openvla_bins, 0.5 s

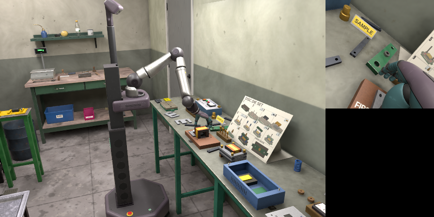R 280 126 1796, 5 93 35, 96 -14 26, 88, tips 15 -4 125, 21 98 126, 4 99 125, -13 99 122, -28 99 105. Base. Camera 1625, -4 -94 -33

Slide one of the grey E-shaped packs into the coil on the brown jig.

134 139 114 128 128 128 234 128 128 128 128 128 128 128 128 128 128 128 128 128 128 128 128 128 128
